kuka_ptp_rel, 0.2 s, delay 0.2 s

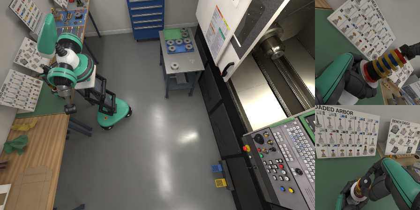R joints 35 28 -62 125 5 -102 105, 401 -24 211, 19 30 -93, 83 -56 -1, 18, tips 15 25 124, 15 70 125, 6 45 62, -10 43 55, -22 42 51. L joints 13 32 -68 87 76 30 50, 405 -35 86, 31 -95 -3, -95 -31 9, 64, tips 14 -10 124, 21 -89 126, 4 -89 125, -13 -93 122, -28 -90 109. Torso joints 430. Base. Camera -684 943 1361, -4 -43 -90, -99 13 -2

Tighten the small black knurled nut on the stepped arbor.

R: PTP_REL {A1 0.96, A2 7.01, A3 1.89, A4 1.32, A5 9.57, A6 13.68, A7 -12.49}
R: GRIP(22.8)
R: SET_thumb({thumb_x -0.2, thumb_y -1.8, thumb_z 0.0})
R: SET_index({index_x -0.3, index_y 1.0, index_z 0.0})
L: GRIP(49.8)
